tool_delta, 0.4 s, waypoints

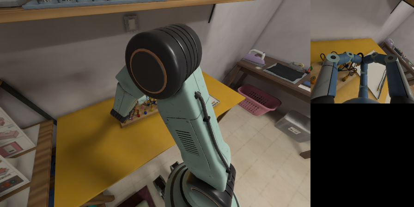R -58 433 503, 37 22 90, 93 -4 -37, 4, tips 0 -11 131, 8 7 132, -4 8 131. Base. Head -34 49. Camera 713, 0 75 66, 100 0 0

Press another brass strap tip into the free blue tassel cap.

R400486509471513497496t500510495i489492491m507491492 B500500500 E500500
